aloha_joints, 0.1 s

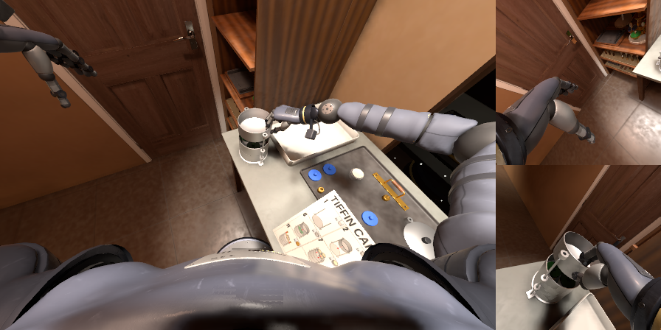R joints 78 48 -100 94 123 -20 -47, 565 -94 991, 13 33 -94, 43 83 35, 0, tips 16 42 123, 24 54 125, 7 54 125, -10 43 56, -22 41 51. L joints 63 78 -30 113 78 -90 28, 480 401 1242, 0 0 -100, -100 0 0, 96, tips 15 12 123, 21 -106 124, 4 -106 125, -13 -107 122, -28 -104 102. Torso joints 790. Base. Camera 118 0 1485, 51 0 -86, 0 -100 0
[1.096, 1.358, -0.532, 1.964, 1.367, -1.579, 0.494, 1.00, 0.015, 0.012, 0.123, 0.021, -0.106, 0.124, 0.004, -0.106, 0.125, -0.013, -0.107, 0.122, -0.028, -0.104, 0.102, 1.354, 0.841, -1.741, 1.643, 2.141, -0.357, -0.826, 0.00, 0.016, 0.042, 0.123, 0.024, 0.054, 0.125, 0.007, 0.054, 0.125, -0.010, 0.043, 0.056, -0.022, 0.041, 0.051, 0.790, 0.000, 0.000, 0.000]

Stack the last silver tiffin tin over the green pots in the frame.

[1.097, 1.358, -0.532, 1.965, 1.367, -1.579, 0.495, 1.00, 0.015, 0.012, 0.123, 0.021, -0.106, 0.124, 0.004, -0.106, 0.125, -0.013, -0.107, 0.122, -0.028, -0.104, 0.102, 1.321, 0.837, -1.723, 1.632, 2.143, -0.352, -0.851, 0.00, 0.020, 0.078, 0.102, 0.019, 0.034, 0.115, 0.004, 0.033, 0.111, -0.011, 0.042, 0.056, -0.021, 0.041, 0.052, 0.790, 0.000, 0.000, 0.000]
